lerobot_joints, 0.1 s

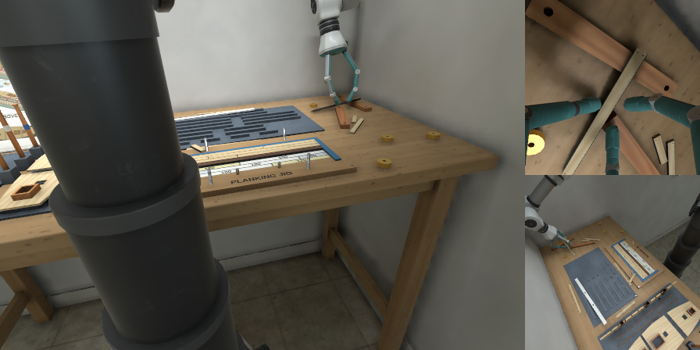R joints 51 65 -81 40 -89 78 -12, 363 -666 844, -33 0 -94, -92 23 32, 29, tips 0 -21 199, 18 11 199, -19 11 199. Torso joints 528. Base. Camera -243 -2 1070, 75 -44 -49, -53 -85 -6
{"j1.pos": 50.9, "j2.pos": 65.3, "j3.pos": -80.8, "j4.pos": 40.3, "j5.pos": -88.9, "j6.pos": 77.6, "j7.pos": -12.4, "grip.pos": 17, "thumb_x.pos": 0.0, "thumb_y.pos": -21.2, "thumb_z.pos": 199.5, "index_x.pos": 17.8, "index_y.pos": 10.6, "index_z.pos": 199.3, "middle_x.pos": -18.5, "middle_y.pos": 10.6, "middle_z.pos": 199.4, "t1.pos": 528.3, "forward.pos": 0.0, "left.pos": 0.0, "turn_left.pos": 0.0}

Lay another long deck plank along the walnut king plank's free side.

{"j1.pos": 50.8, "j2.pos": 65.3, "j3.pos": -80.8, "j4.pos": 40.4, "j5.pos": -88.9, "j6.pos": 77.5, "j7.pos": -12.4, "grip.pos": 16, "thumb_x.pos": 0.0, "thumb_y.pos": -19.7, "thumb_z.pos": 199.5, "index_x.pos": 17.0, "index_y.pos": 10.2, "index_z.pos": 199.3, "middle_x.pos": -17.6, "middle_y.pos": 10.1, "middle_z.pos": 199.4, "t1.pos": 528.3, "forward.pos": 0.1, "left.pos": 0.0, "turn_left.pos": 0.0}
